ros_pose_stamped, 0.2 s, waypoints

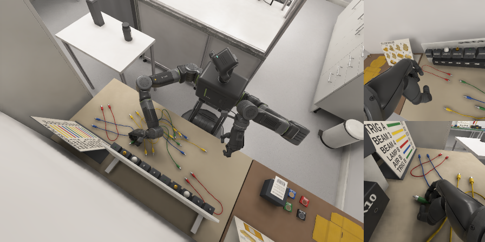R 619 -309 -1, 52 -11 -85, -22 -98 0, 13, tips 18 27 107, 17 68 107, 7 43 73, -10 40 65, -21 39 59. L 468 175 325, 16 -23 -96, -82 -57 0, 19, tips 17 -23 106, 17 -70 107, 6 -44 74, -10 -40 66, -21 -39 59. Base. Camera 820 72 1105, -42 -16 -89, -51 85 9
right_pose: {position: {x: 0.6187, y: -0.3088, z: -0.0008}, orientation: {x: 0.956, y: -0.106, z: 0.273, w: 0.030}}
right_gripper: {position: 0.0135}
right_thumb: {thumb_x: 0.0179, thumb_y: 0.0270, thumb_z: 0.1068}
right_index: {index_x: 0.0173, index_y: 0.0676, index_z: 0.1072}
right_middle: {middle_x: 0.0066, middle_y: 0.0433, middle_z: 0.0733}
right_ring: {ring_x: -0.0097, ring_y: 0.0404, ring_z: 0.0653}
right_little: {little_x: -0.0210, little_y: 0.0395, little_z: 0.0586}
left_pose: {position: {x: 0.4684, y: 0.1750, z: 0.3254}, orientation: {x: 0.878, y: -0.459, z: 0.123, w: 0.065}}
left_gripper: {position: 0.0187}
left_thumb: {thumb_x: 0.0169, thumb_y: -0.0233, thumb_z: 0.1062}
left_index: {index_x: 0.0169, index_y: -0.0704, index_z: 0.1073}
left_middle: {middle_x: 0.0063, middle_y: -0.0437, middle_z: 0.0740}
left_ring: {ring_x: -0.0098, ring_y: -0.0400, ring_z: 0.0659}
left_little: {little_x: -0.0210, little_y: -0.0389, little_z: 0.0595}
base: {forward: 0.0000, left: 0.0000, turn_left: 0.000}

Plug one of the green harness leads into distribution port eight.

right_pose: {position: {x: 0.6186, y: -0.3084, z: 0.0228}, orientation: {x: 0.956, y: -0.106, z: 0.273, w: 0.030}}
right_gripper: {position: 0.0120}
right_thumb: {thumb_x: 0.0175, thumb_y: 0.0276, thumb_z: 0.1065}
right_index: {index_x: 0.0173, index_y: 0.0656, index_z: 0.1082}
right_middle: {middle_x: 0.0066, middle_y: 0.0438, middle_z: 0.0730}
right_ring: {ring_x: -0.0097, ring_y: 0.0404, ring_z: 0.0658}
right_little: {little_x: -0.0207, little_y: 0.0396, little_z: 0.0585}
left_pose: {position: {x: 0.4682, y: 0.1751, z: 0.3254}, orientation: {x: 0.876, y: -0.462, z: 0.124, w: 0.063}}
left_thumb: {thumb_x: 0.0165, thumb_y: -0.0229, thumb_z: 0.1072}
left_index: {index_x: 0.0165, index_y: -0.0710, index_z: 0.1073}
left_middle: {middle_x: 0.0063, middle_y: -0.0437, middle_z: 0.0738}
left_ring: {ring_x: -0.0099, ring_y: -0.0400, ring_z: 0.0659}
left_little: {little_x: -0.0207, little_y: -0.0389, little_z: 0.0594}
base: {forward: 0.0002, left: 0.0000, turn_left: 0.001}
